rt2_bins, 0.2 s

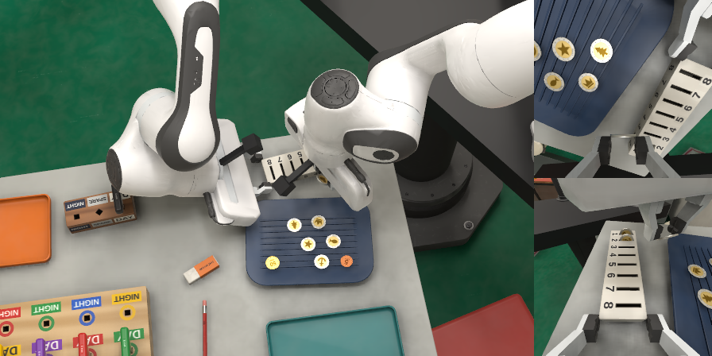R 539 24 22, -76 38 -53, 44 90 0, 49. L 466 122 62, 3 0 -100, -11 -99 0, 24. Camera 938 588 1465, -25 -34 -90, -75 66 -4

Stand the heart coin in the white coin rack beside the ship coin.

0 128 128 128 128 128 128 123 116 115 127 126 107 107 196
